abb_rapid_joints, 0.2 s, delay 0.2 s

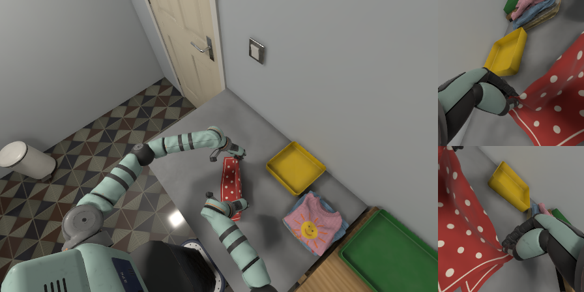R joints 80 22 -77 94 78 -118 144, 501 23 84, 0 0 -100, 95 -30 0, 0, tips 11 37 103, 17 43 105, 4 44 104. L joints 65 47 -51 68 98 -62 1, 643 201 85, 0 0 -100, -74 67 0, 0, tips 11 -38 102, 17 -46 105, 3 -45 104. Torso joints 243. Base. Camera 394 -127 983, 22 43 -88, 78 -61 -11
T_ROB_R: MoveAbsJ [80.5,21.5,-76.5,93.5,78.3,-117.6,144.3], vmax, fine, tool0;
T_ROB_R: g_MoveTo 0.0;
T_ROB_R: Set_thumb [11.5,37.2,103.0];
T_ROB_R: Set_index [17.2,43.3,104.8];
T_ROB_R: Set_middle [3.5,43.5,104.3];
T_ROB_L: MoveAbsJ [64.9,47.0,-51.5,67.7,97.6,-61.6,0.6], vmax, fine, tool0;
T_ROB_L: g_MoveTo 0.0;
T_ROB_L: Set_thumb [11.2,-37.9,101.9];
T_ROB_L: Set_index [16.6,-46.2,104.9];
T_ROB_L: Set_middle [2.7,-45.4,103.7];
Set_torso [243.3];
Set_base [0.0,0.0,0.0];

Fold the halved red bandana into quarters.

T_ROB_R: MoveAbsJ [77.7,21.5,-77.5,89.6,72.8,-112.7,141.1], vmax, fine, tool0;
T_ROB_R: Set_thumb [16.3,60.0,90.9];
T_ROB_R: Set_index [16.5,26.2,95.8];
T_ROB_R: Set_middle [3.6,36.0,100.9];
T_ROB_L: MoveAbsJ [65.4,40.8,-51.6,58.7,96.3,-59.0,-4.3], vmax, fine, tool0;
T_ROB_L: Set_thumb [15.4,-57.0,91.5];
T_ROB_L: Set_index [16.9,-29.2,96.5];
T_ROB_L: Set_middle [3.7,-38.7,100.6];
